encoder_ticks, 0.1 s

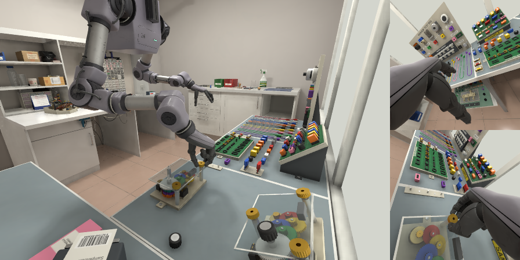R joints -12 22 105 42 -61 -35, 396 -320 84, -1 0 -100, 81 58 -1, 18, tips 14 30 124, 22 64 126, 5 62 125, -11 40 60, -27 37 55. L joints -46 20 133 -4 -36 23, 289 320 189, 24 0 -97, -97 0 -24, 96, tips 15 12 123, 26 -105 124, 5 -106 125, -16 -106 122, -40 -102 103. Torso joints 575. Base. Camera 503 -867 391, -22 92 -31, 97 22 -1
1917,2298,3238,2522,1355,1648,18,14,30,124,22,64,126,5,62,125,-11,40,60,-27,37,55,1521,2280,3557,2002,1639,2314,96,15,12,123,26,-105,124,5,-106,125,-16,-106,122,-40,-102,103,575,0,0,2048

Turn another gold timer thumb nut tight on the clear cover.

1879,2191,3262,2229,1428,1976,3,17,48,118,21,53,123,5,54,122,-11,41,58,-27,38,53,1522,2282,3556,2001,1640,2316,96,15,12,123,26,-105,124,5,-106,125,-16,-106,122,-40,-102,103,575,0,0,2048
